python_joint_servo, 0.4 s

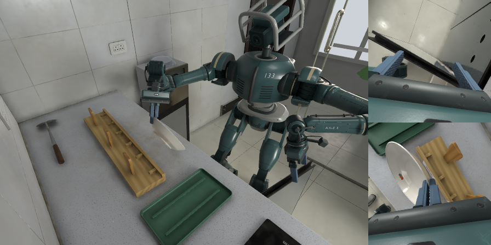R joints 75 39 -41 89 67 -99 -21, 588 -234 576, 46 22 -86, 78 -57 27, 3. L joints 96 66 -104 134 76 -99 -26, 331 308 392, 4 34 -94, 100 -6 2, 110. Torso joints 247. Base. Camera 1059 291 1057, -64 -50 -58, -60 80 -3
right.servo_j([1.312, 0.680, -0.712, 1.547, 1.173, -1.722, -0.369])
right.gripper.move(0.003)
left.servo_j([1.674, 1.158, -1.820, 2.340, 1.329, -1.734, -0.450])
left.gripper.move(0.110)
torso.move(0.247)
base.move(0.000, 0.000, 0.000)

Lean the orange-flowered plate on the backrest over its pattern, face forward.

right.servo_j([1.461, 0.551, -0.798, 1.223, 0.984, -1.561, -0.621])
right.gripper.move(0.000)
left.servo_j([1.675, 1.160, -1.820, 2.341, 1.329, -1.734, -0.450])
